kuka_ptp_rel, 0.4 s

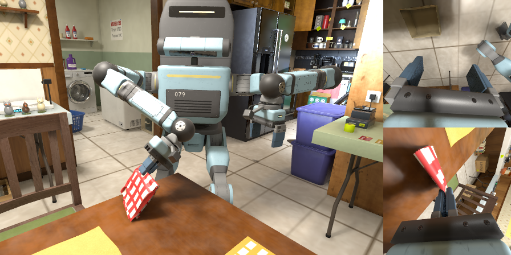R joints 101 7 -119 75 -111 95 37, 726 -117 844, 37 -64 -67, 34 -58 74, 2. L joints 105 45 -101 97 100 -88 -10, 620 267 930, 0 0 -100, -88 -48 0, 94. Torso joints 119. Camera 1374 54 1192, -95 -4 -30, -5 100 2

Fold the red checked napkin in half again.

R: PTP_REL {A1 -3.09, A2 -5.27, A3 0.48, A4 -0.51, A5 0.31, A6 2.12, A7 5.20}
R: GRIP(3.9)
